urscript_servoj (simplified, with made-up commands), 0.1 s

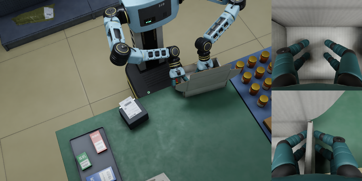R joints 98 16 -117 111 -142 81 28, 521 -38 818, 77 -10 -63, -15 -99 -3, 7, tips 19 -23 129, 19 -1 127, -19 0 126, -19 -26 132. L joints 97 43 -109 113 -115 64 -21, 508 122 806, 42 -7 -90, -16 -99 1, 34, tips 18 25 131, 19 -25 131, -19 -25 131, -19 26 132. Torso joints 576. Base. Camera 1303 -437 2368, -50 9 -86, 37 92 -12
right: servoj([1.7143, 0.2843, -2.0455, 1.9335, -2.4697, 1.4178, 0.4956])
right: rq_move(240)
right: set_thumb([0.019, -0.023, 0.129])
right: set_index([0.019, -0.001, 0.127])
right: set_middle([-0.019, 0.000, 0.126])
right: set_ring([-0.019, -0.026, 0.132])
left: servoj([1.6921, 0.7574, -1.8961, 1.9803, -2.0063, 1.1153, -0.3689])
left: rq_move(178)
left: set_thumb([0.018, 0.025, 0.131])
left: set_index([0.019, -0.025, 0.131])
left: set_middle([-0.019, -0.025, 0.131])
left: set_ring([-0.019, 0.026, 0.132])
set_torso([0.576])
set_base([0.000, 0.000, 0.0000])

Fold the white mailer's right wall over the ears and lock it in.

right: servoj([1.6926, 0.2601, -2.0547, 1.9022, -2.4755, 1.4111, 0.4986])
right: rq_move(255)
right: set_thumb([0.019, -0.022, 0.129])
right: set_index([0.019, -0.011, 0.120])
right: set_middle([-0.019, -0.009, 0.120])
right: set_ring([-0.019, -0.027, 0.132])
left: servoj([1.6704, 0.7440, -1.9135, 1.9658, -2.0375, 1.1021, -0.3527])
left: rq_move(176)
left: set_thumb([0.018, 0.026, 0.131])
left: set_index([0.019, -0.026, 0.130])
left: set_middle([-0.019, -0.017, 0.130])
left: set_ring([-0.019, 0.031, 0.134])
set_torso([0.574])
set_base([0.000, 0.000, 0.0005])
